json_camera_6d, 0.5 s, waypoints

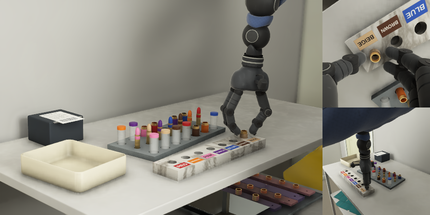R 238 56 1549, -10 97 22, -97 -4 -25, 32, tips 0 -30 177, 15 25 178, -15 25 178. Camera 472, 2 -97 -24
{"arm": {"position": [0.238, 0.056, 1.549], "rotation": [0.235, 0.235, -0.943, -0.967, -0.040, -0.251], "gripper": 0.032, "thumb": [0.000, -0.030, 0.177], "index": [0.015, 0.025, 0.178], "middle": [-0.015, 0.025, 0.178]}}

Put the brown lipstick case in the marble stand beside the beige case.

{"arm": {"position": [0.215, 0.029, 1.552], "rotation": [0.541, 0.208, -0.815, -0.837, 0.032, -0.547], "gripper": 0.026, "thumb": [0.000, -0.026, 0.177], "index": [0.015, 0.024, 0.178], "middle": [-0.015, 0.023, 0.178]}}
